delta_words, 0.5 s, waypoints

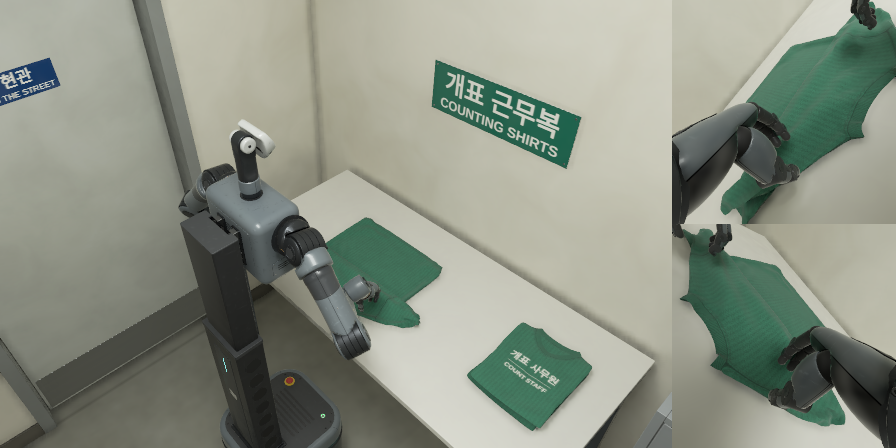R 49 1595 1383, -1 100 0, 42 1 91, 40, tips 17 19 124, 26 75 125, 6 75 125, -15 75 121. L -147 1592 1633, -1 100 0, -96 -1 -28, 39, tips 17 -19 124, 26 -75 125, 6 -75 125, -15 -75 121. Base. Camera 1668, -2 65 76, 100 4 0

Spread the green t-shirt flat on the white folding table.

R left 5 down 53 away 2 tipaway 0 close 1t500500500i500500500m500500500r500500500 L left 4 down 54 near 3 tipaway 0 open 1t500500500i500500500m500500500r500500500 B500500500
